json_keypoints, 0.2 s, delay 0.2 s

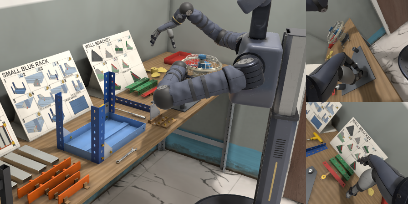R 507 -320 1060, 0 0 -100, 100 0 0, 96, tips 15 -12 123, 21 106 124, 4 106 125, -13 107 122, -28 104 102. L 353 -118 855, 12 -7 -99, 25 97 -4, 0, tips 15 -36 124, 16 -56 126, 7 -44 68, -10 -42 60, -21 -41 54. Base. Camera 123 1770 1638, 18 -90 -39, -97 -22 5
{"right": {"points": [507.1, -319.6, 1180.2, 449.1, -319.6, 1060.2, 565.1, -319.6, 1060.2], "thumb": [14.9, -12.0, 123.1], "index": [21.1, 105.6, 124.2], "middle": [3.9, 106.3, 125.3], "ring": [-12.6, 106.7, 121.6], "little": [-28.2, 104.3, 102.2]}, "left": {"points": [337.8, -109.6, 974.1, 355.2, -108.1, 855.0, 350.2, -127.5, 855.7], "thumb": [15.1, -35.7, 124.3], "index": [16.0, -55.9, 125.9], "middle": [6.6, -43.8, 68.0], "ring": [-9.9, -41.8, 60.3], "little": [-21.3, -40.6, 54.2]}, "base": [0.0, 0.0, 0.000]}

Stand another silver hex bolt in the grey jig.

{"right": {"points": [507.1, -319.5, 1180.2, 449.1, -319.5, 1060.2, 565.1, -319.4, 1060.2]}, "left": {"points": [337.8, -109.6, 974.2, 356.3, -104.0, 855.0, 349.1, -131.7, 856.0], "thumb": [15.1, -30.5, 124.3], "index": [14.9, -63.8, 125.6], "middle": [6.6, -43.8, 70.0], "ring": [-9.9, -41.3, 61.8], "little": [-21.3, -39.6, 55.7]}}
